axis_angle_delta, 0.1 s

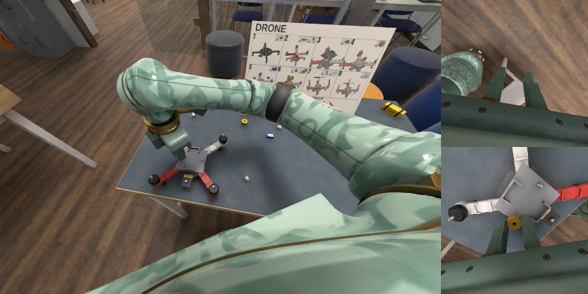R 401 15 75, 0 0 -100, -94 -34 0, 23. L 437 519 121, 0 0 -100, 100 3 0, 31. Base. Head -20 57. Camera 156 -24 439, 51 -19 -84, -34 -94 0

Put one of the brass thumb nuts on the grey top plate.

right position: 0.0 0.1 -0.5; rotation: 0.13 -0.86 -0.49 0.1; gripper: 1.2
left position: 0.0 0.0 0.0
base: 0.0 0.0 0.0
